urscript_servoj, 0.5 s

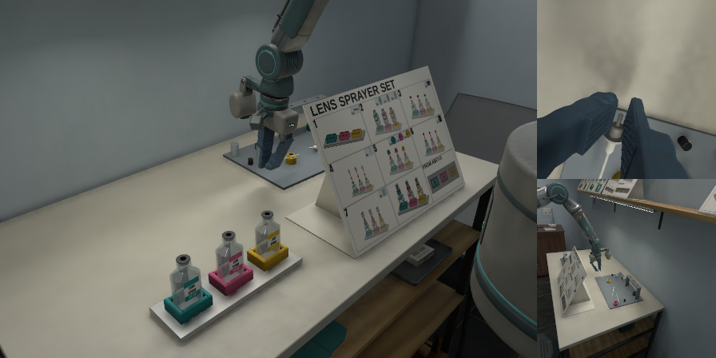R joints -4 60 89 4 23 92, 662 47 64, 13 4 -99, 99 -4 13, 11. Torso joints 322. Base. Camera 2 714 532, 61 -63 -48, -72 -70 -1
servoj([-0.0630, 1.0510, 1.5553, 0.0696, 0.4011, 1.6045])
rq_move(225)
set_torso([0.322])
set_base([0.000, 0.000, 0.0000])

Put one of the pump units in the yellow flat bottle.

servoj([-0.0623, 1.0670, 1.3754, 0.4693, 1.1883, 0.9474])
rq_move(236)
set_base([0.000, 0.000, 0.0001])
